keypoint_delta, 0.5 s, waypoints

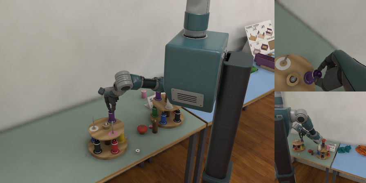R -134 696 1046, 0 100 -1, -58 0 81, 7, tips 15 31 124, 15 62 125, 7 44 66, -10 42 59, -21 41 53. Base. Camera 885, 0 50 87, 100 1 0

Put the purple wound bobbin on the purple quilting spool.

R499500500504500496499500504t500496500i499504500m500500500r500500500l501499501 B500500500
